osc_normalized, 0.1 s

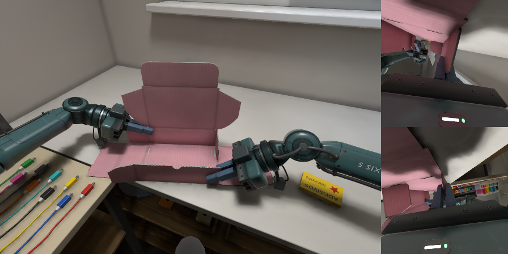R 387 -55 35, 4 82 -57, -100 5 1, 7. L 534 124 60, -4 -95 -31, 100 -4 -1, 2. Base. Head 0 40. Camera 114 0 423, 77 0 -64, 0 -100 0

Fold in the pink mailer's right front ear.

[0.013, 0.000, -0.004, 0.006, 0.102, 0.001, 1.00, 0.000, 0.000, 0.000, 0.000, 0.000, 0.000, 1.00, 0.000, 0.000, 0.000, 0.000, 0.000]
